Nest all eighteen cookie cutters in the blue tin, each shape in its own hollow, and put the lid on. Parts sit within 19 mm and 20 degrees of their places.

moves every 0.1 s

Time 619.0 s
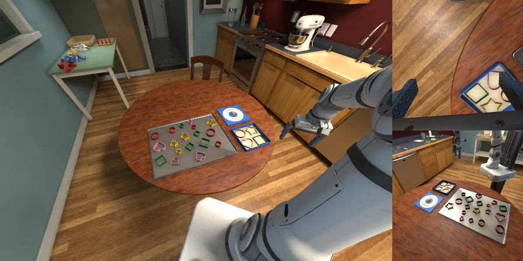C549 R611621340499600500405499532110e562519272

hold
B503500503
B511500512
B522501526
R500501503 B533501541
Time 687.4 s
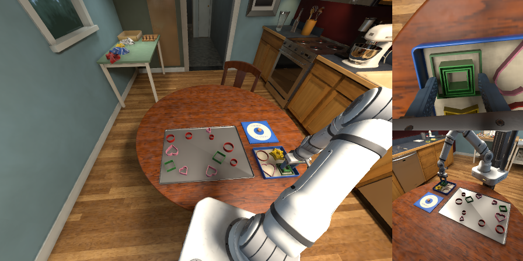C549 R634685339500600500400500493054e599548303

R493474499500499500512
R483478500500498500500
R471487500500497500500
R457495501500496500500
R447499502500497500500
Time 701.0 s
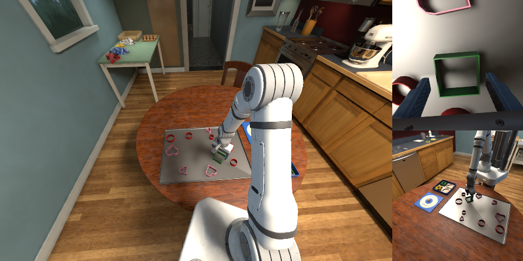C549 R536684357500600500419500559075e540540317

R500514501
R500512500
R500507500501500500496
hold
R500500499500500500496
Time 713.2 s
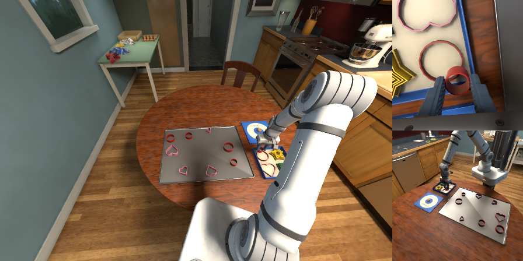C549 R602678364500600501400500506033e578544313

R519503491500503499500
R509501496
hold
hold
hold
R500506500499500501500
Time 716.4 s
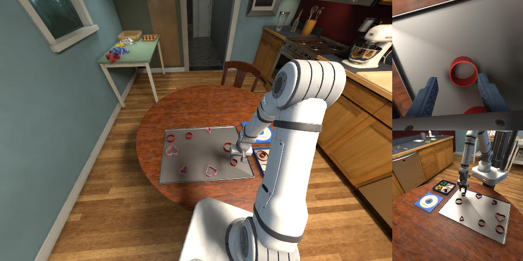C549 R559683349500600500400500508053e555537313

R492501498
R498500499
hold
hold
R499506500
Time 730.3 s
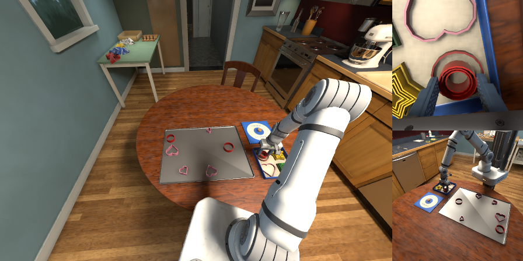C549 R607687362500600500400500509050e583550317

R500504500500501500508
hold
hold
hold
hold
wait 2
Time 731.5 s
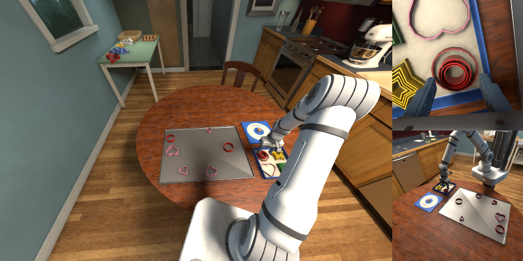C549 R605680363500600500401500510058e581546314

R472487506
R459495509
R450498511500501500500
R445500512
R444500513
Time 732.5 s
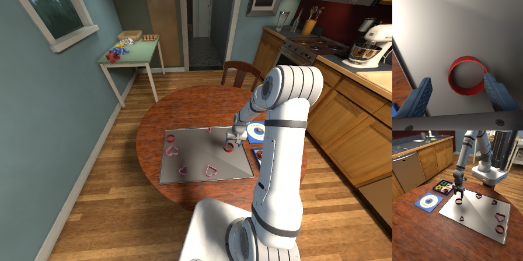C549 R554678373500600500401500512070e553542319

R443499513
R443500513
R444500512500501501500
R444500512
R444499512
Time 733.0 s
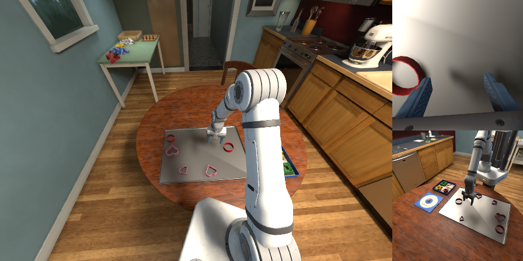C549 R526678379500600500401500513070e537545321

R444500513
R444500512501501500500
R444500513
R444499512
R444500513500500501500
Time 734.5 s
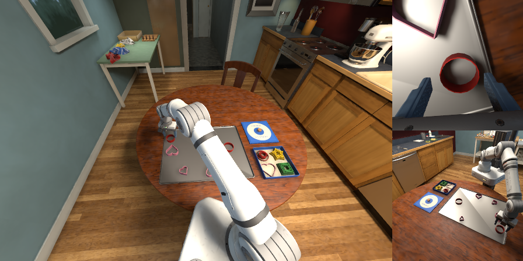C549 R451683395500600500401500517070e496576327

hold
hold
hold
R500506500
R500512500500500500496
R500515500
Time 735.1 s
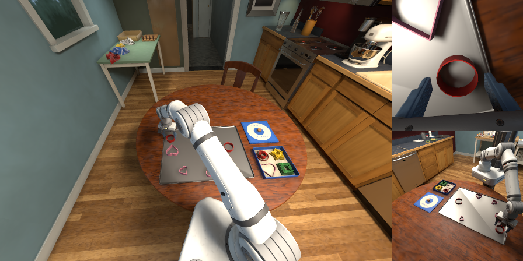C549 R451686395500600500401500517068e495578328

R500513500
R500507500500500500496
hold
R500500500500500500496
hold
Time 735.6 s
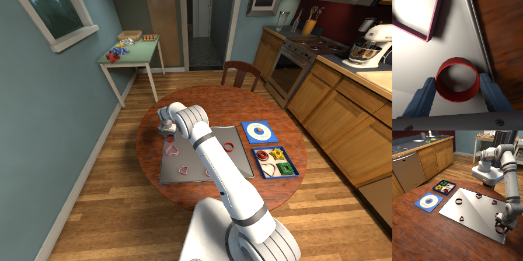C549 R451689395500600500401500517059e495580329

R500500499500500500496
hold
hold
R500500500
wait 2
R500494500
R501487500
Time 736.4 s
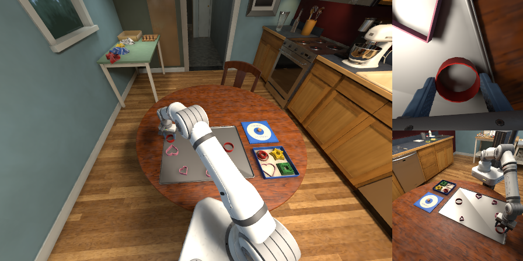C549 R451688394500600500401500517059e495579328

R502475500
R504467499
R513470497500501500500
R525479494500502500500
R538489492499503500500
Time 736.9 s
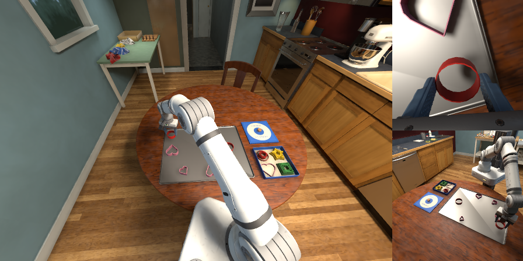C549 R456676394500600501402500518059e499569325

R548495489499503500500
R554500488
R557500487500502500500
R557500487500503499500
R557500487500503499500
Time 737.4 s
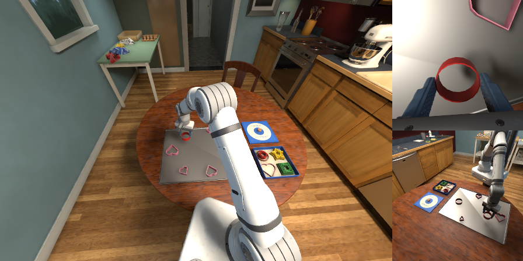C549 R483675388499600500403499523059e513555323

R557500488500503499500
R557500488500503500500
R557500487
R557500487499502500500
R557499487499503499500
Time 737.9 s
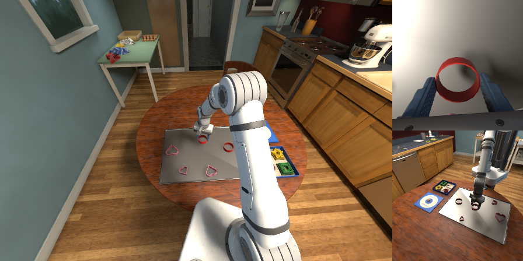C549 R512675382499600500404499527059e528547321

R557500488500503499500
R557500487500503499500
R557500487500503500500
R557500487
R556500487500502500500
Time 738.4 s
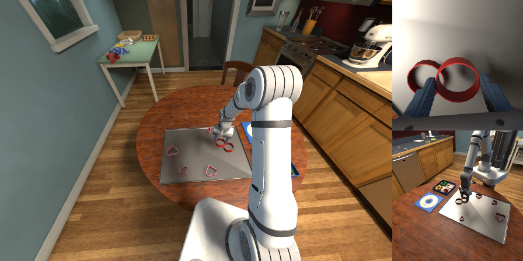C549 R541675376499600500405499532059e544542318

R556499488500503499500
R557500488500503499500
R557500487500503499500
R557500487500503500500
R557501487500503500500
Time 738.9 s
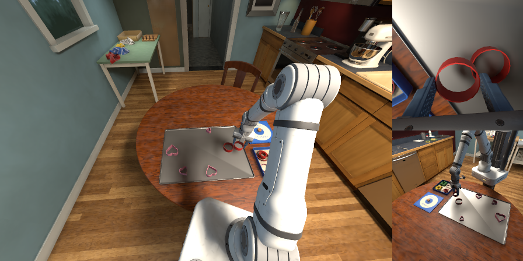C549 R569675370499600501407499536059e559540315

R557503488
R557505488499502499500
R556506488499503499500
R551507488500503499500
R544507490500503499500
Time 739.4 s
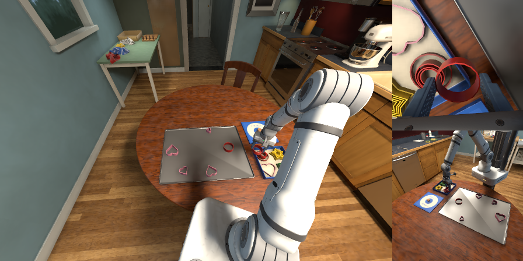C549 R598677365499600500408499540059e575543313

R531505493
R520503496500502500500
R509501498
R503500499
hold
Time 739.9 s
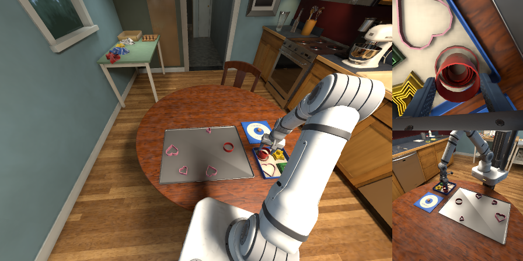C549 R607679363500600500410500543059e581545313

hold
R500504500
R500508499
R500512499
R500513499
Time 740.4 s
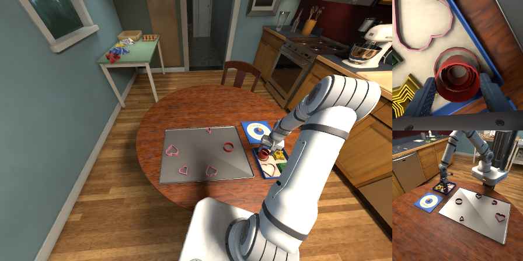C549 R607682362500600500410500543059e581547314

R500514500
R500514501
R500512500
R499509500500500500510
R500505500500500500508
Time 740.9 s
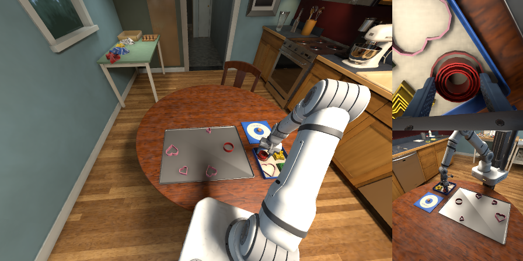C549 R607688362500600500410500543059e583551317

R500502500
hold
hold
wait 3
R500494500
R499487500
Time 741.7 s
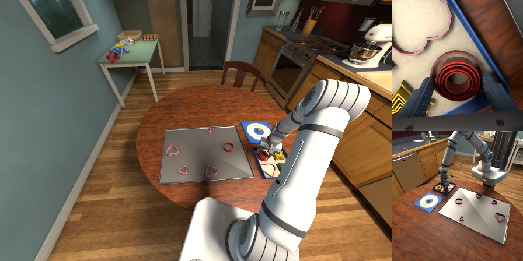C549 R607688362500600500410500543067e583551317

R497478500
R493474501500501500512
R484478504
R472487508500501500500
R459495512500501500500
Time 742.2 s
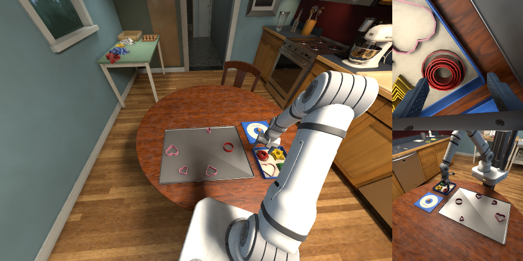C549 R599678365500600500410500544079e577544314

R450499515500502500500
R445502515500502500500
R443504516
R443507516500501500500
R444509516500502501500
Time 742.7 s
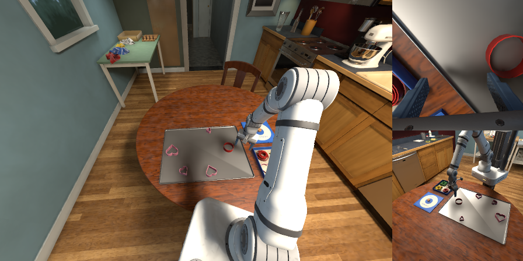C549 R571680372501600500411501547079e562544319

R449509515
R456507513
R468505509501501500500
R480504505
R491501502
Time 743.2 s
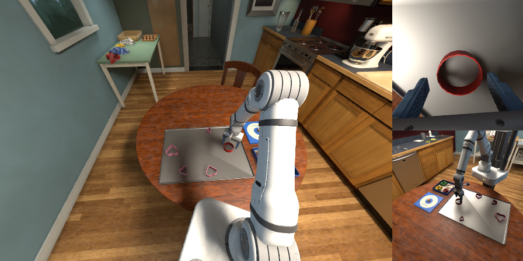C549 R554683377500600500413500548079e551547323

R497500501
hold
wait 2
R501506500499501500500
R501511500499501500496
R500514500
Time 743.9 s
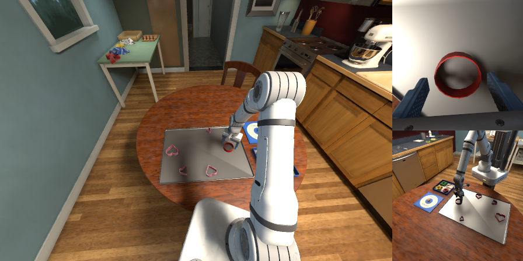C549 R554685377500600500413500549079e551549325

R500512500
R500507500500500500496
R500503500
R500500500500500500496
R500500499
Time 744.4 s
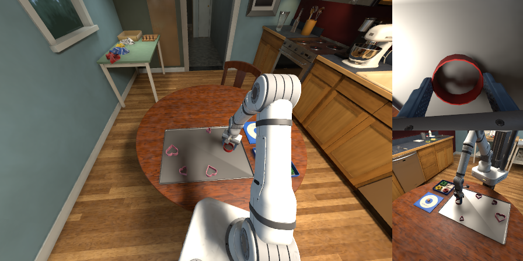C549 R554689377500600499413500549067e551551327

R500500500500500500496
hold
hold
R500494499
R500486499501500500500
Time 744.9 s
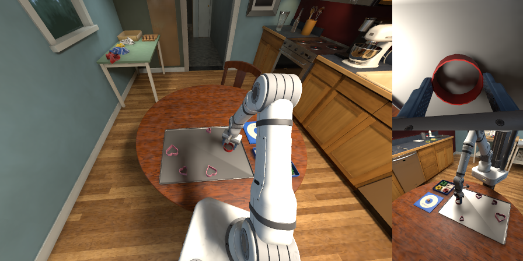C549 R554687377500600500413500549067e551550326

R502475499501501500500
R505468499
R514471496500503500500
R525479493500505500500
R539490488500507500500
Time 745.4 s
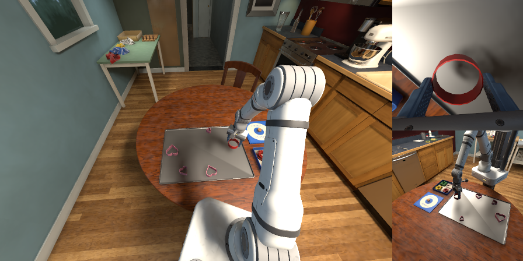C549 R561675375500600501416500554067e554542318

R550497486500507500500
R556501484499507500500
R558503484499507500500
R558506483500507500500
R558507483500507499500
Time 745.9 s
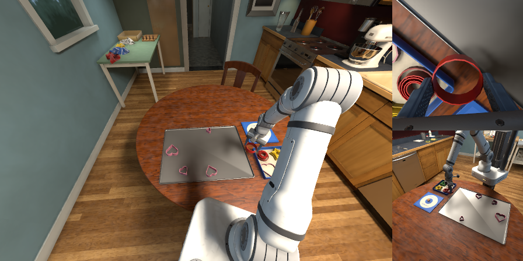C549 R589676367499600500423499564067e569542315

R553507484500507499500
R546507487500507499500
R532506491500506500500
R520503494500504500500
R509501498500503499500
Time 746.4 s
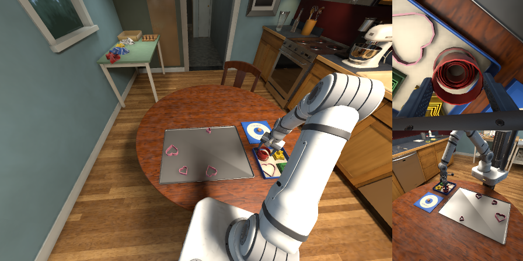C549 R607679362499600500430499571067e580545313

R503500499
hold
hold
R500503500
R500508500
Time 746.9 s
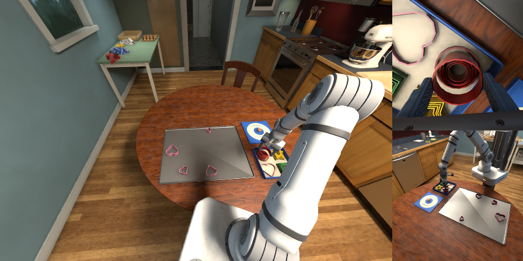C549 R607680363500600500430500572067e581545313

R500512500
R500513500
R500514500
R500514500
R500512500
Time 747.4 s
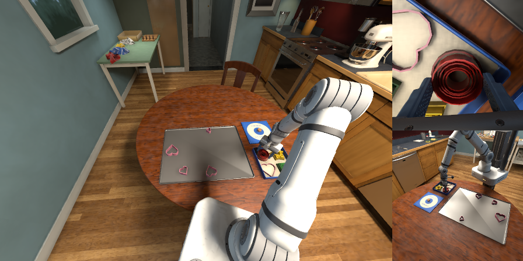C549 R607687362500600500430500572067e583549316

R500508500500500500510
R500504500500500500508
hold
R500500500
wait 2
R500494499
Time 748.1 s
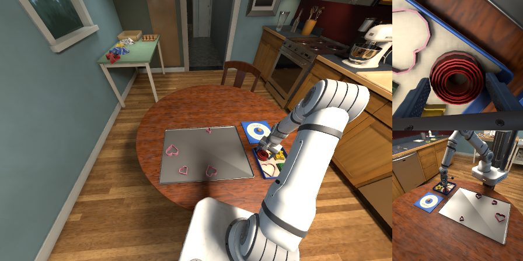C549 R607688363500600500430500572075e583551318

R499488500
R498479501
R494475503500500500496
R486478508
R475487515
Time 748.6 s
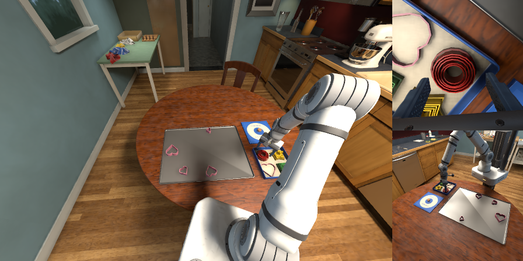C549 R605679364500600500430500572075e579545314

R464495522
R457499527500500500496
R453500529
R452500530500501501496
R452500530
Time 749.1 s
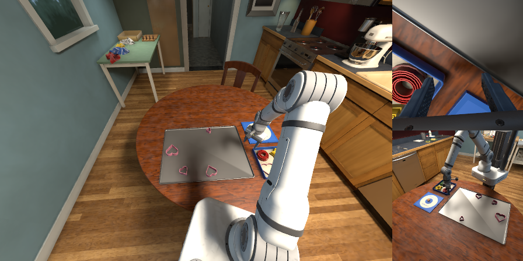C549 R584678377500600500431500572063e567546320

R452500529501500500496
R451500529501500500500
R451500529500500500496
R452500530500501501500
R452500530501501501496
